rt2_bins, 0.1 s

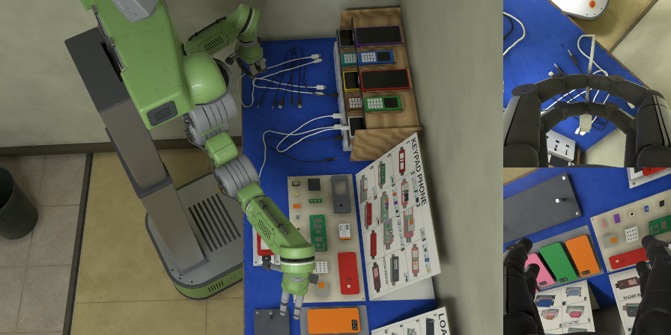R 98 -601 1007, 0 0 -100, 70 71 0, 126, tips 18 -74 147, 18 74 147, -18 74 147, -18 -74 147. L 341 131 959, 1 1 -100, -18 98 0, 0, tips 18 7 131, 18 -6 131, -18 -8 130, -18 7 130. Base. Camera -124 -968 2527, 17 44 -88, 88 -47 -6

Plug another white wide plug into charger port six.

0 128 128 128 128 128 128 0 128 128 128 128 128 128 128 128 128 128 128 128 118 120 131 128 128 101 255 128 127 128 128 128 128 128 128 128 128 128 128 128 128 128
